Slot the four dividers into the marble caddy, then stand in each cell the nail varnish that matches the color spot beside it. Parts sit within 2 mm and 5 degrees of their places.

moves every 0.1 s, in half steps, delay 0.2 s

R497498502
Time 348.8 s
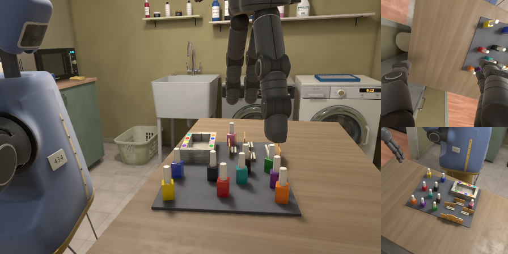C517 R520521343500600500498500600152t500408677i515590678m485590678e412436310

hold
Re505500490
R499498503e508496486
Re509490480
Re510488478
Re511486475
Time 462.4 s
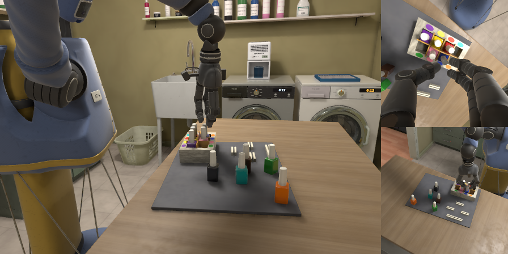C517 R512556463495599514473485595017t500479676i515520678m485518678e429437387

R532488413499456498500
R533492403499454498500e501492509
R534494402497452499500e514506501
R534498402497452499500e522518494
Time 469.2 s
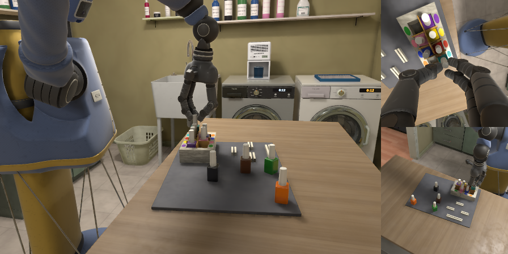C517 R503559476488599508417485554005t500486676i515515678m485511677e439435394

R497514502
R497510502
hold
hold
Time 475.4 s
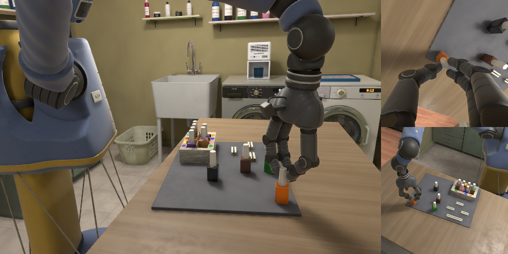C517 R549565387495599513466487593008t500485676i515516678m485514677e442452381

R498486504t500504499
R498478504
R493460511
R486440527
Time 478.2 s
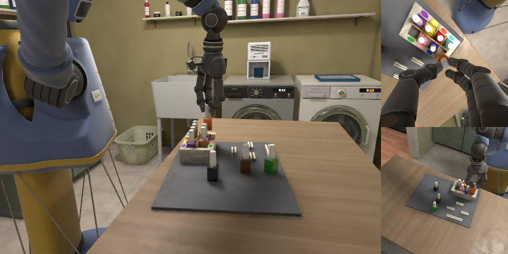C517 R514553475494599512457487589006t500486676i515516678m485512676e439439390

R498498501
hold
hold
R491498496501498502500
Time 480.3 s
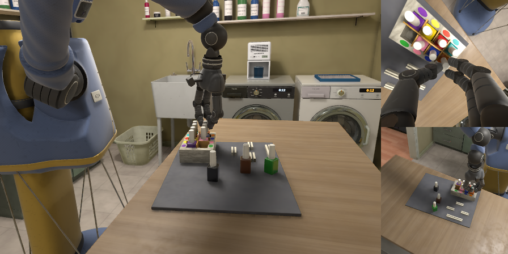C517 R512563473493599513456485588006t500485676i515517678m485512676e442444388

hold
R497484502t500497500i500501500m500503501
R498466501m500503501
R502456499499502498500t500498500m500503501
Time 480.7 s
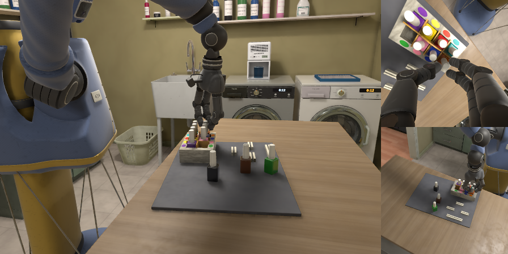C517 R512563473492599513456485588014t500481676i515519678m485515676e442444388

R510460489499506498500m500503501
R526470466500514500500
R545480443500522500500
R558486423498530501500e495520480
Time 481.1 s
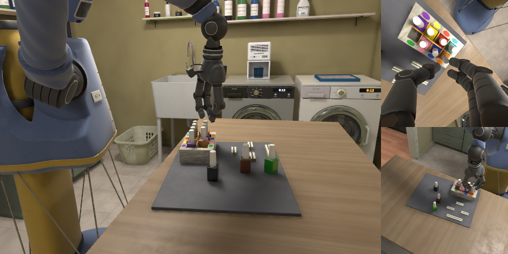C517 R515555470494599513460485591017t500480676i515519678m485519678e438442387

R566490416498534501500
R568494412497536499500
R568494412497536499500
R568496412497536499500
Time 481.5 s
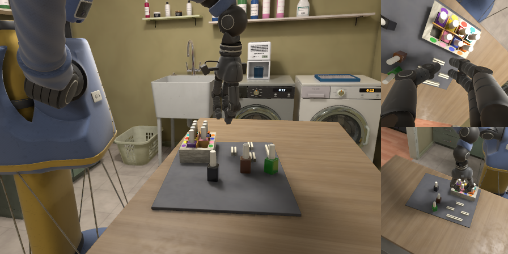C517 R529553452496599515483485597017t500479676i515519678m485519678e437445384

R567500410496536498500
R567504413496534498500
R563508418497532499500
R555510432499528498500e524526493
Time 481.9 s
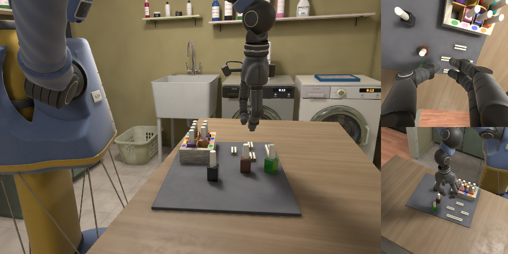C517 R543554433500599514508486599017t500479676i515519678m485519678e440448383

R541512447498522497500e520526490
R523514468496514498500
R509514488
R500508500499502498500
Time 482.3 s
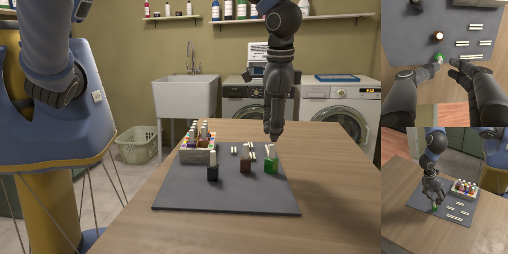C517 R552557421502599514523486596017t500479676i515519678m485519678e443451382

hold
R497498502
hold
hold
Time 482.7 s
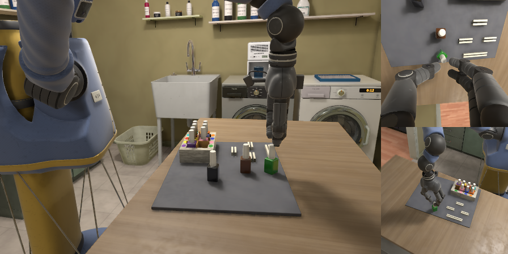C517 R552558421503599514524486596017t500479676i515519678m485519678e443452381

R499496503
R499500503t500498500i500502500m500503500
R497508502499504498500
R497518502499506498500
R497526502
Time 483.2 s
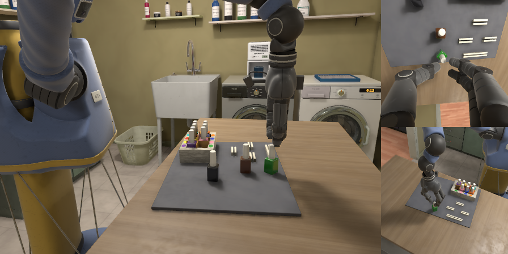C517 R553559421503599513525486596020t500478676i515521678m485521678e443453381

R498526501500502500500
R498520501
R497510502
hold
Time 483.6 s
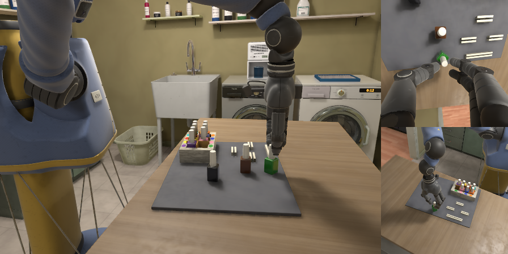C517 R553565421504599513527486595021t500477676i515521678m485522678e444455379

hold
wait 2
Rt500504500i500496500m500496500
hold
Ri500496500m500496500
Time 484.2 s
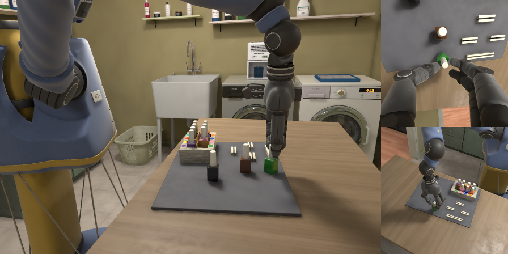C517 R552566421504599513527486595021t500478676i515521678m485522678e444456379

Rt500504500i500496500m500495500
Rt500504500i500496500
Rt500499500i500501500m500501500
Rt500502499i500498499m500498499
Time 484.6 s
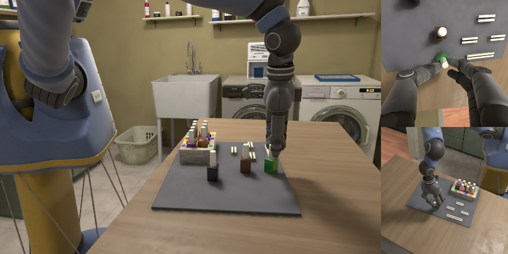C517 R552566421504599513527486595011t500482676i515516678m485517678e444456379

Rt500504498i500496498m500497498
Rm500496499
R498494501t500504499i500496499
R498488501
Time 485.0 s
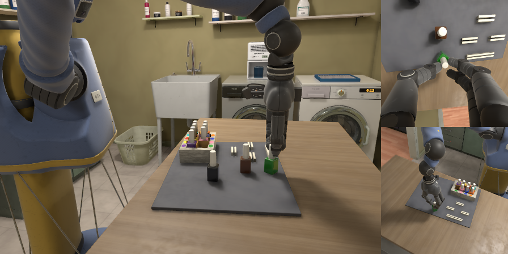C517 R552566421504599513527486595008t500484675i515516677m485514677e444456379

R498480504
R494464506500502500500i500495499m500499500
R488442507500506500500
R473426514500514500500
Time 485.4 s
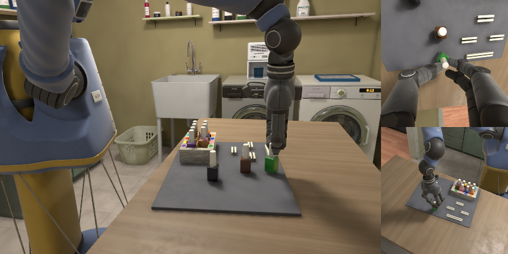C517 R552563421504599513527486595007t500485676i515516678m485512677e443454380

R454418525500526500500t500504499m500499500
R436424534498536501500
R424436541498544501500i500495498e447502474
R417454548500548500500i500494498m500499500e442496477
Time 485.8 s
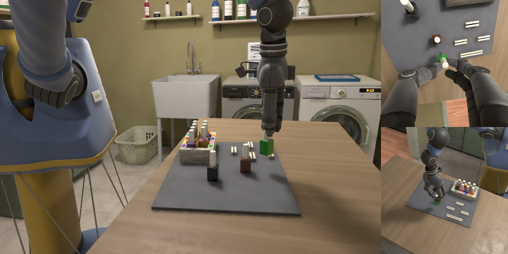C517 R546549424506599513540486590006t500485676i515515678m485511677e434450378

R411470549500552500500e429470494
R407484551501554502500e431466502
R404496553501556502500e443492487
R411514549501552502500e461516474
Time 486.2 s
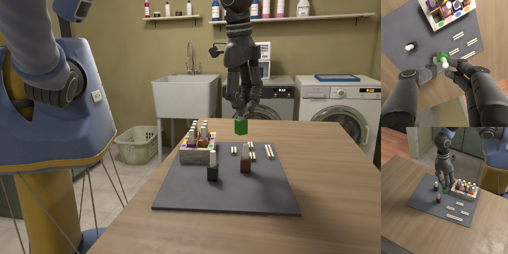C517 R526540435511599508573486567005t500485676i515515678m485511677e419445376

R421532543503548501500e476526472
R441544533503536501500e491528477
R464548522501520502500e505528481
R483544510
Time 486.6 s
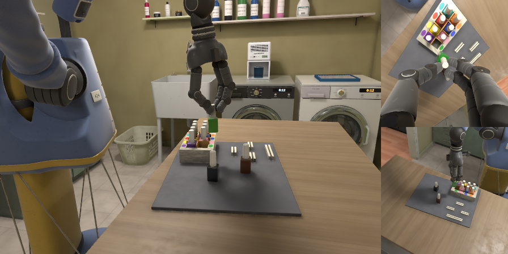C517 R511545443514599505590486541005t500485676i515515678m485510677e413448372

R493532504501502502500
R498514501
hold
hold
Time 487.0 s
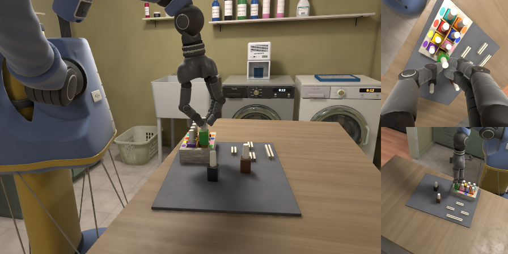C517 R508554445513599504593486535005t500485676i515515678m485510677e415451371

R498496504
hold
R494498506
R490498511501498502500
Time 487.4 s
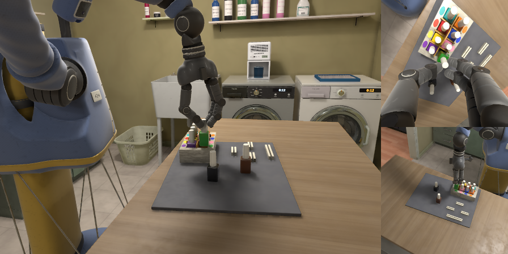C517 R508554445513599505593486535005t500485676i515515678m485510677e415451371

R488502512
R494510509
R498518504
R498524501
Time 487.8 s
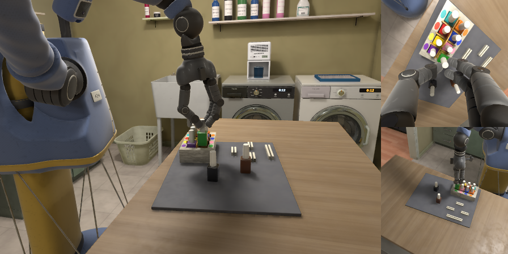C517 R507555446512599505592487536005t500485676i515515678m485510677e415451371

R500524500
R500520500
R498514501
R497510502
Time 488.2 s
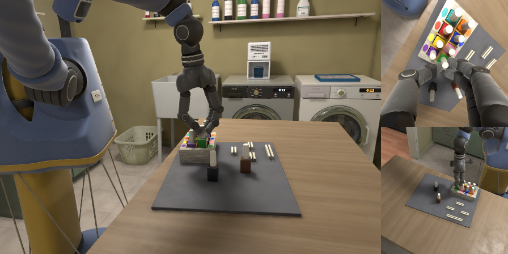C517 R507560446512599505592487536005t500485676i515515678m485510677e417453370

R498506501
R498502501
hold
hold
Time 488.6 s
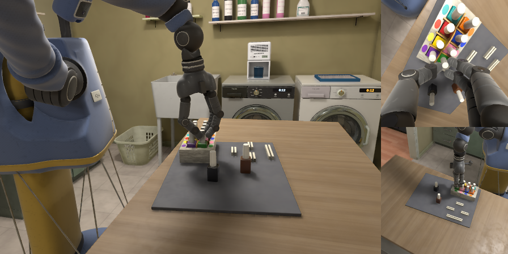C517 R507563446512599505592487536005t500485676i515515678m485510677e418454369

hold
Rt500502499i500497499
R499502503t500499500i500499500
Rt500498500i500502500m500502500
R498502501t500497500i500503500m500503500
R497504502t500496500i500505500m500505500
R497500502
R498484504i500502500m500504500
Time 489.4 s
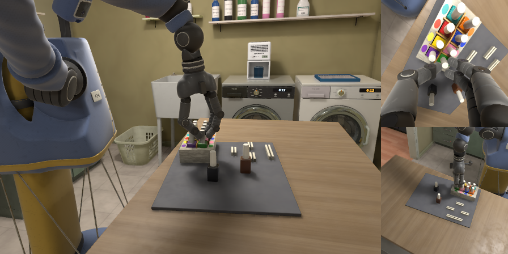C517 R507563446512599505592487536009t500483676i515517678m485512677e418454369

R499464503m500504501
R498440501t500499500
R498424501t500499501m500503501
R497422502
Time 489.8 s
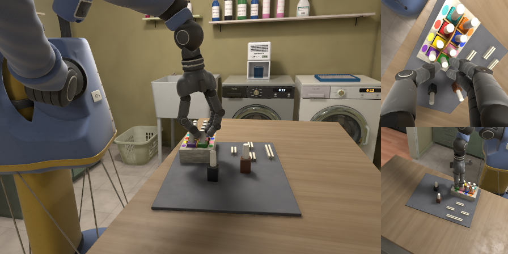C517 R507559446512599505592487536016t500480676i515520678m485517677e416452370

R498432504
R499448503
R499466503e487482510
R498484501e491490508
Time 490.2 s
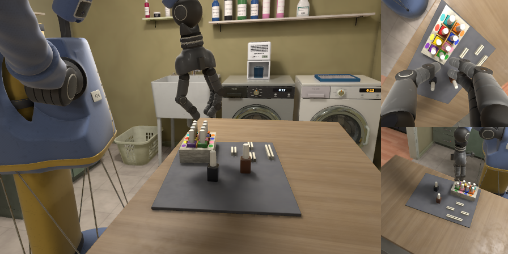C517 R507544446512599505592486536018t500479677i515520678m485519678e411446373

hold
hold
hold
hold
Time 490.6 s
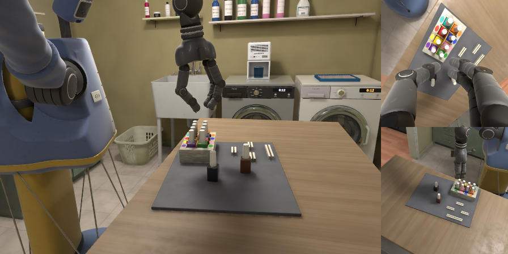C517 R507542446512599505592487536018t500479677i515520678m485519678e410444375

hold
hold
hold
hold
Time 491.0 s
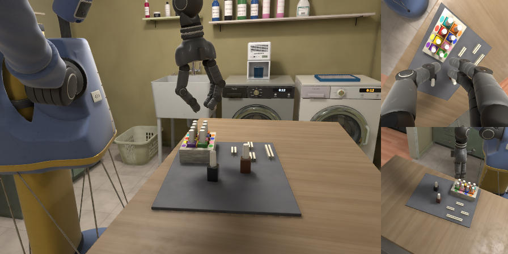C517 R507542446512599505592487536018t500479677i515520678m485519678e410444375

hold
hold
hold
hold
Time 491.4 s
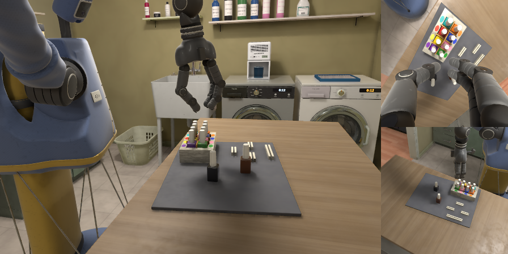C517 R507542446512599505592487536018t500479677i515520678m485519678e410444375

done
